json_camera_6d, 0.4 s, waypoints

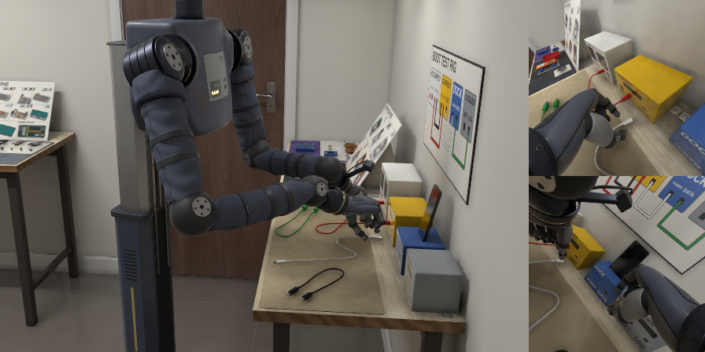R 268 142 1440, 37 83 42, 85 -48 20, 10, tips 15 29 124, 15 65 126, 6 43 74, -10 40 66, -21 39 59. L 297 127 1638, 38 91 14, -35 28 -89, 13, tips 15 -27 124, 15 -67 126, 6 -44 74, -10 -40 66, -21 -39 59. Base. Camera 685, 1 -95 -30
{"right": {"position": [0.268, 0.142, 1.440], "rotation": [-0.366, -0.286, 0.886, 0.855, -0.480, 0.198], "gripper": 0.010, "thumb": [0.015, 0.029, 0.124], "index": [0.015, 0.065, 0.126], "middle": [0.006, 0.043, 0.074], "ring": [-0.010, 0.040, 0.066], "little": [-0.021, 0.039, 0.059]}, "left": {"position": [0.297, 0.127, 1.638], "rotation": [0.855, -0.288, -0.431, -0.354, 0.282, -0.892], "gripper": 0.013, "thumb": [0.015, -0.027, 0.124], "index": [0.015, -0.067, 0.126], "middle": [0.006, -0.044, 0.074], "ring": [-0.010, -0.040, 0.066], "little": [-0.021, -0.039, 0.059]}, "base": [0.000, 0.000, 0.000]}

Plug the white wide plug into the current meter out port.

{"right": {"position": [0.268, 0.143, 1.440], "rotation": [-0.366, -0.285, 0.886, 0.855, -0.480, 0.199], "gripper": 0.010, "thumb": [0.015, 0.028, 0.124], "index": [0.015, 0.065, 0.126], "middle": [0.006, 0.044, 0.074], "ring": [-0.010, 0.041, 0.066], "little": [-0.021, 0.039, 0.059]}, "left": {"position": [0.314, 0.174, 1.665], "rotation": [0.864, -0.306, -0.400, -0.316, 0.289, -0.904], "gripper": 0.013, "thumb": [0.015, -0.027, 0.124], "index": [0.015, -0.067, 0.126], "middle": [0.006, -0.044, 0.074], "ring": [-0.010, -0.040, 0.065], "little": [-0.021, -0.039, 0.059]}, "base": [0.000, 0.000, 0.000]}
